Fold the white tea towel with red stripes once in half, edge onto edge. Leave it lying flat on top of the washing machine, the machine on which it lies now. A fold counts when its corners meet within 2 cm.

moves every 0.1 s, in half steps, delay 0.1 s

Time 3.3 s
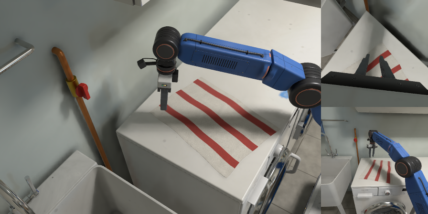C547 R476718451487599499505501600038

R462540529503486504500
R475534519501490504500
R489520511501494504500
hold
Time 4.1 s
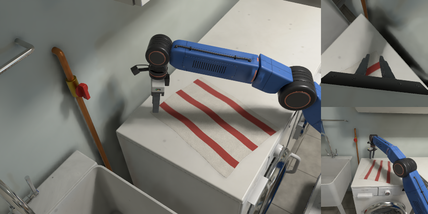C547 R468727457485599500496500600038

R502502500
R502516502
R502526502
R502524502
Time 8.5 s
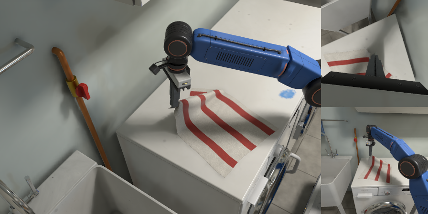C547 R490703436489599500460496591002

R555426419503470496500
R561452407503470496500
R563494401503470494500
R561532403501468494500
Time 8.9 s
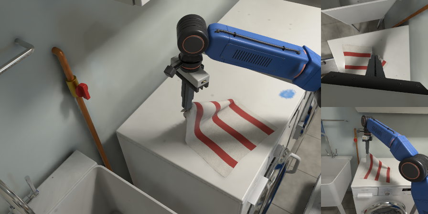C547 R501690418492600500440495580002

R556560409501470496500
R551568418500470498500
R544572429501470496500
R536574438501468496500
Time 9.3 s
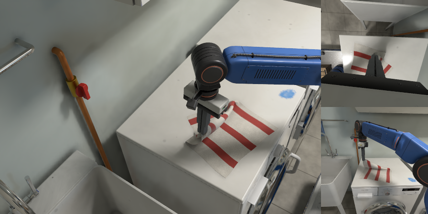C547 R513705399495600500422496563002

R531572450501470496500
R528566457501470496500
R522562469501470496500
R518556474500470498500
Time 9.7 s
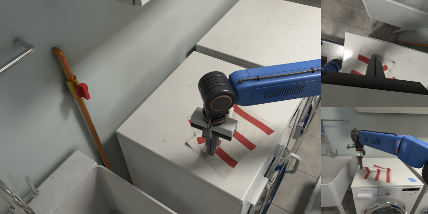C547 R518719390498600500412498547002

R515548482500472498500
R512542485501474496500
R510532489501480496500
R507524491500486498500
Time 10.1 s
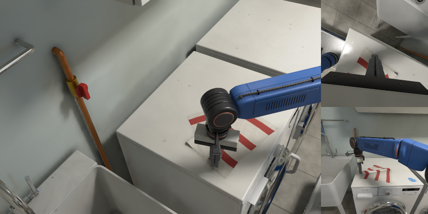C547 R521729387500600500404500529002

R507512495
hold
hold
hold
hold
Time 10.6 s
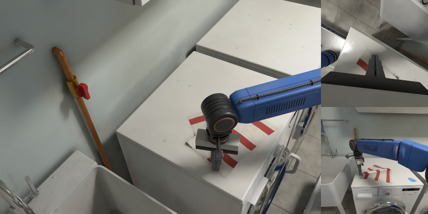C547 R521732386501600501403501525002

hold
R502494500
R504492501
hold
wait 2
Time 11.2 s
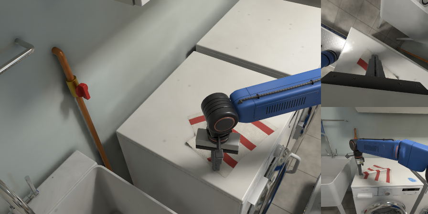C547 R522732386501600500403501525002

R502496500500500500528
hold
hold
hold
hold
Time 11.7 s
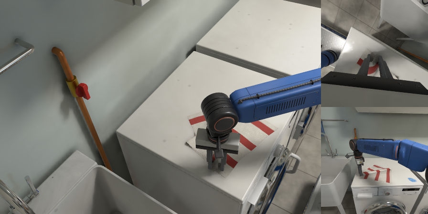C547 R522732386501600500403501525030

hold
R501482504
R498456514500504500500
R491436539500508502500
R485432571500512500500
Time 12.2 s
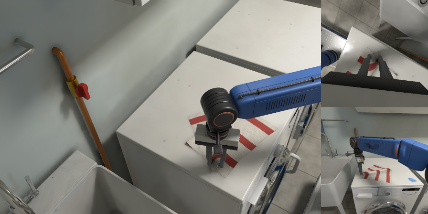C547 R521726388501600500404501527030

R479442596500512500500
R473458611500512500500
R472472617500512500500
R472484619500512500500
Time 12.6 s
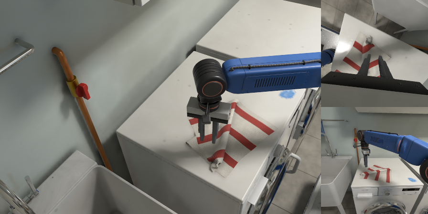C547 R516716408501600500406501535030

R472498619502512500500
R472508621502512500500
R473518613502512500500
R477532600502512500500
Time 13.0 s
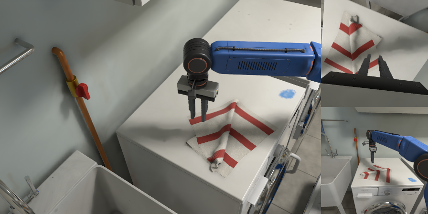C547 R509717433501600499410501543030

R482536572502510502500
R490540543502508500500
R498526518502506500500
R499512506
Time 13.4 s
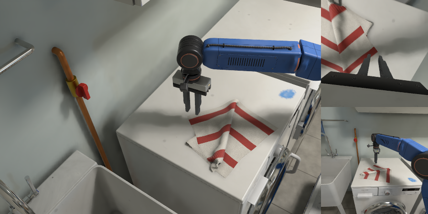C547 R506725446501600500413501549030

hold
hold
R502496498
R502504500
R502516502
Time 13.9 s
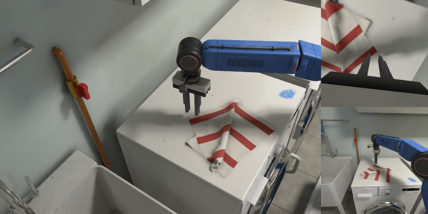C547 R506726446501600500413501550030

R502526502
R502530500
R502526500
R502518500
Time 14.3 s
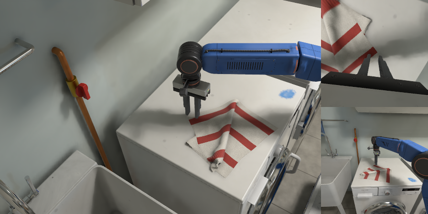C547 R506732447501600500413501549030

R502510500
R502504498
R504504499500502500490
R507504495
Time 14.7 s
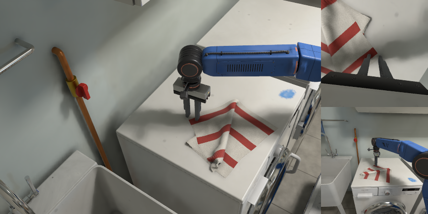C547 R506734447501600500413500549030

R511502493500500500490
R515502490500500500490
R515502492500500500490
R513502494500500500490
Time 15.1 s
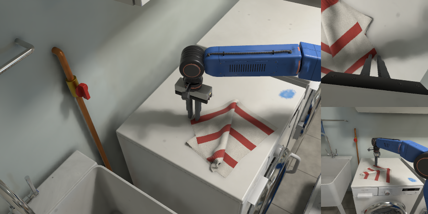C547 R508734446500600500413500550020

R509500495500500498490
R504500497500500498492
R502500498500500500495
hold
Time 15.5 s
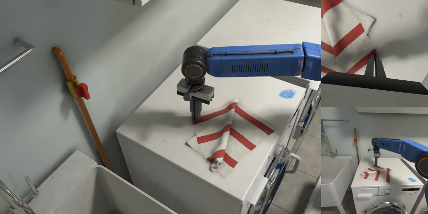C547 R509734445501600500414500550006

hold
hold
R504498497500498500500
R519488492500496500500
R538476489500492500500
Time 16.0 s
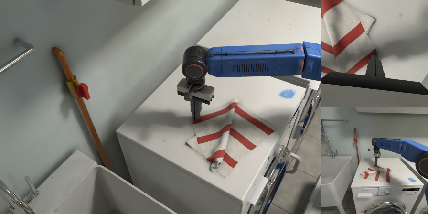C547 R509734445500600500413500550002

R559458484500490500500
R573448479500488500500
R584442475500486500500
R590444474500486498500
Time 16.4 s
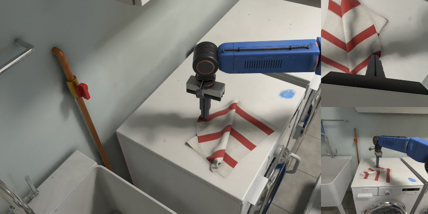C547 R520728442500600500410500544002

R594444474500486498500
R594444474500486500500
R596446474500486500500
R596452472498486498500
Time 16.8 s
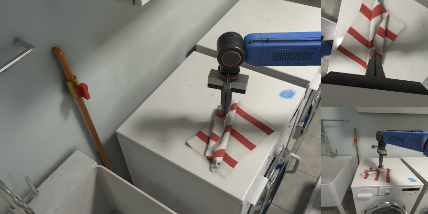C547 R539717437500600500406500535002

R598468473498486498500
R601490471500488498500
R594520472500488500500
R584546475500486500500
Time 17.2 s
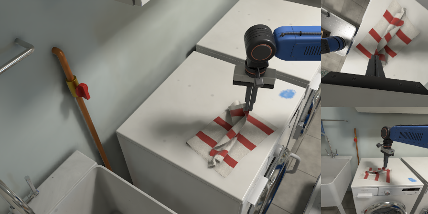C547 R559711431500600500403500526002

R569558481500486498500
R555560483500486498500
R540556487500486500500
R532548490500488500500
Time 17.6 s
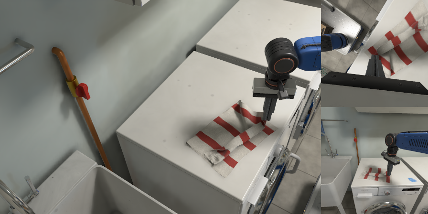C547 R573722427501600500401500516002

R523536493500490500500
R515526494500492500500
R510510497
R504502499
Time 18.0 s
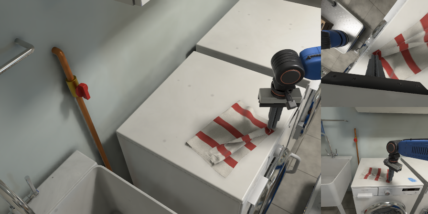C547 R578731426500600500400500508002

hold
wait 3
R500496498
R498496498
hold
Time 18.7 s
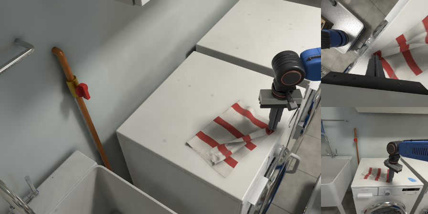C547 R579732426500600500400500508002

hold
hold
R505496495
R505498493500500500528
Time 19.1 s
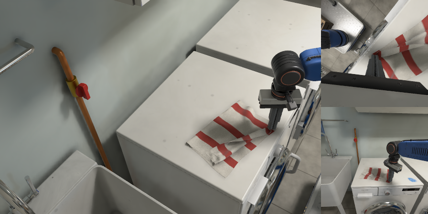C547 R579732426500600500400500508002

R505498495
R503498496
hold
hold
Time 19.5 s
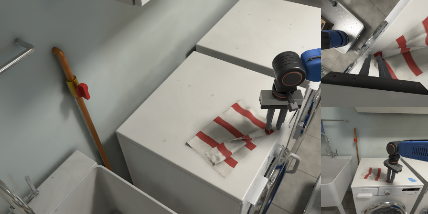C547 R579732425500600500400500508030

hold
R502496498
R510498497
R521500497
R529496498
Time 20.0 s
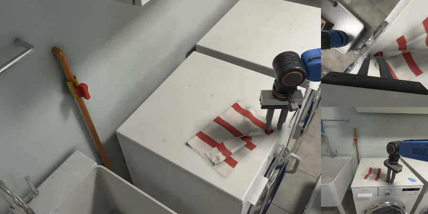C547 R580732425500600500400500508030

R533492496
R535494497
R533500496
R527504495
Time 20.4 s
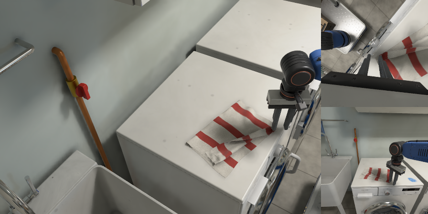C547 R587732424500600500400500508030

R521504497
R514494498
R506480497
R491458495500504500500
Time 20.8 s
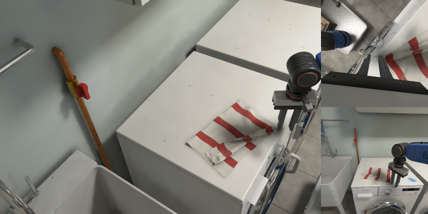C547 R590733424500600500400500508030

R475446491500506500500
R444440480500510500500
R415442471500512498500
R392454465500512498500
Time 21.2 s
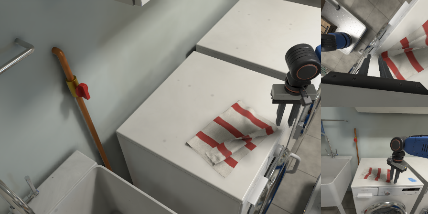C547 R585723422500600500401500512030

R384466462500512500500
R380478462500512502500
R378486462500512502500
R378494462500512500500
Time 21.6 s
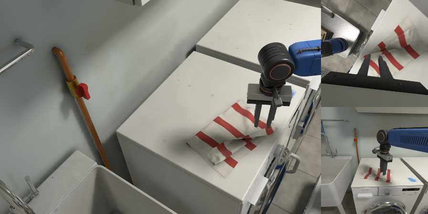C547 R559715414501600501402501522030

R378502462498512500500
R380510460498512502500
R384518462500514502500
R397526468500514502500
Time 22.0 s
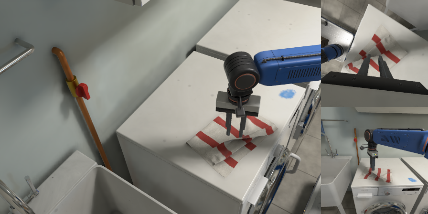C547 R537716407501600500404501529030

R417532473500512502500
R448534483500508502500
R471532490500506502500
R490518497
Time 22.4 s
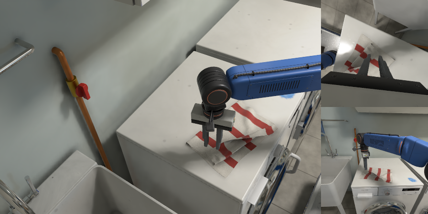C547 R519723402501600500407501537030

R498504500
hold
hold
hold
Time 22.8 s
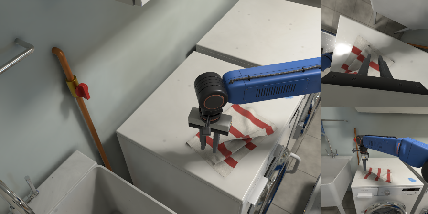C547 R517726401501600500408501538030

hold
R504496501
R506494503
hold
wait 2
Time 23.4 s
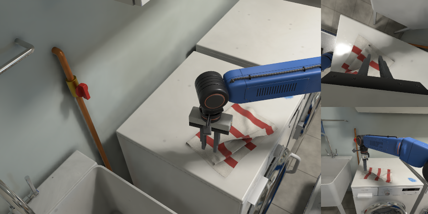C547 R518726402501600500408500538030

R502512502500500500506
R502526502
R500532502
R502526500
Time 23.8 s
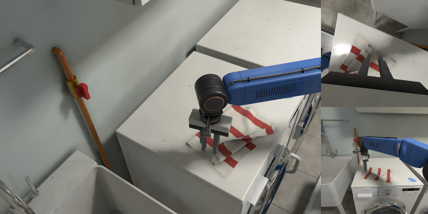C547 R518730402501600500408501538036

R502516500
R502508500
hold
R502498500500500500489
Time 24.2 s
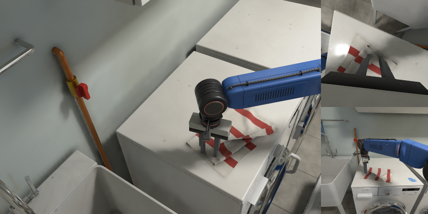C547 R518733402501600500408501538036

R506496497
R513496496500500500464
R517496494
R519496492
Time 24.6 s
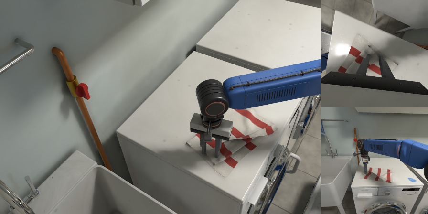C547 R519733401501600500408501538025

R517496494
R513496496
hold
R504496499
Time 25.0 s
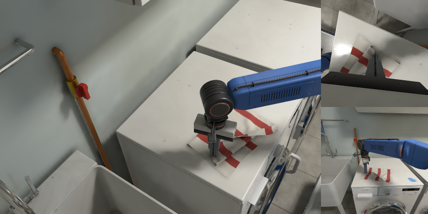C547 R522734400501600500408501538003

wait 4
R500496498
hold
hold
hold
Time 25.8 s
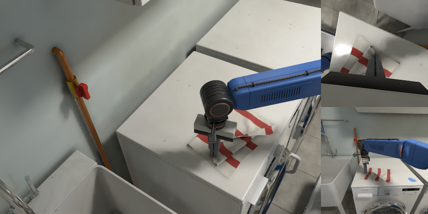C547 R522734400501600500408501538003

R505484495500516500500
R508468489500532500500
R513454481500544502500
R515448476500550500500
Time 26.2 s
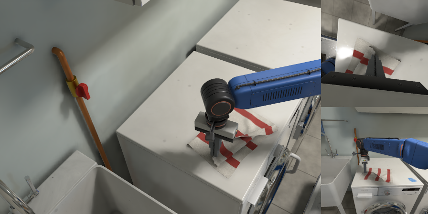C547 R522730399501600500414501551003

R521450466500554500500
R522460458500556500500
R526478453500554500500
R531496450498554500500
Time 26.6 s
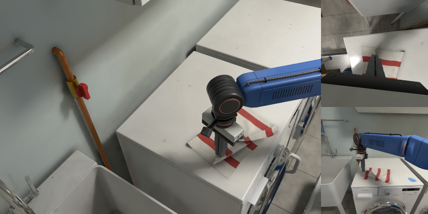C547 R526721391500600501440500580002

R530516456498554500500
R527530463500554500500
R519538476500554500500
R516536486500554500500
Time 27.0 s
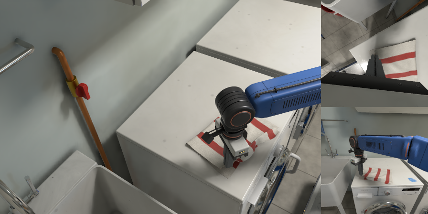C547 R531726383500600501474499597002

R511528495498546500500
R508518499498534500500
R504506501500518500500
hold
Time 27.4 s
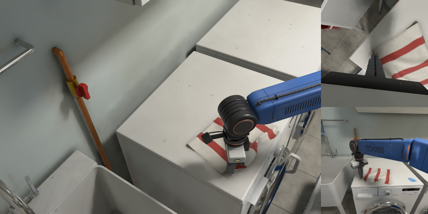C547 R533732382501600500504500600002

hold
R502496498
R502496498500500500527
hold
hold
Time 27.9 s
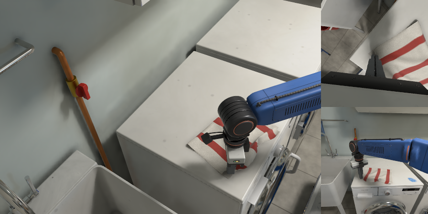C547 R533732382501600500504500600005

hold
hold
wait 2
R503498490
R503498480
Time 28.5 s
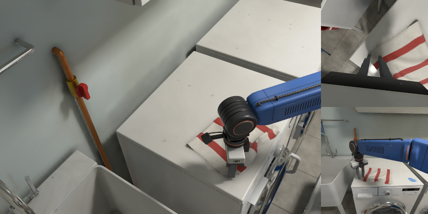C547 R533732382501600500504500600029

R500496472
R500494468
R500496468
R500498470
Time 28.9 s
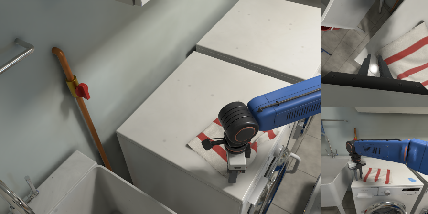C547 R533732376501600501504499600029

R499502474
R501504478
R502494486
R504478497
